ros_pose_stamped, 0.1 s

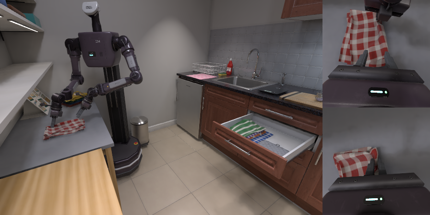R 494 -240 801, 37 -21 -91, -80 -57 -19, 10. L 392 -95 846, 45 -49 -75, -81 -58 -10, 49. Base. Camera 1386 693 1356, -91 -12 -39, -13 99 -2
right_pose: {position: {x: 0.4939, y: -0.2401, z: 0.8013}, orientation: {x: 0.861, y: -0.461, z: 0.216, w: 0.004}}
right_gripper: {position: 0.0101}
left_pose: {position: {x: 0.3915, y: -0.0945, z: 0.8462}, orientation: {x: 0.824, y: -0.443, z: 0.334, w: 0.116}}
left_gripper: {position: 0.0493}
base: {forward: 0.0000, left: 0.0000, turn_left: 0.000}

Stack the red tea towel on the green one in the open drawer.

right_pose: {position: {x: 0.4940, y: -0.2402, z: 0.8010}, orientation: {x: 0.861, y: -0.461, z: 0.216, w: 0.005}}
right_gripper: {position: 0.0054}
left_pose: {position: {x: 0.3939, y: -0.0939, z: 0.8445}, orientation: {x: 0.825, y: -0.442, z: 0.333, w: 0.118}}
base: {forward: 0.0002, left: 0.0001, turn_left: 0.000}
